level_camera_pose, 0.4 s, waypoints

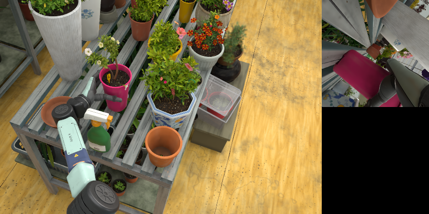R -96 938 762, 93 7 35, -36 7 93, 96, tips 15 -23 117, 21 119 116, 4 120 117, -13 118 114, -28 114 95. Camera 1053, 7 81 58, 100 -8 0
R476735440593507535464507593096t500500500i500500500m500500500r500500500l500500500

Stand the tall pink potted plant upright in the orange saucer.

R477735441594505535465507593096i500493505m500494504r500495504l500495504
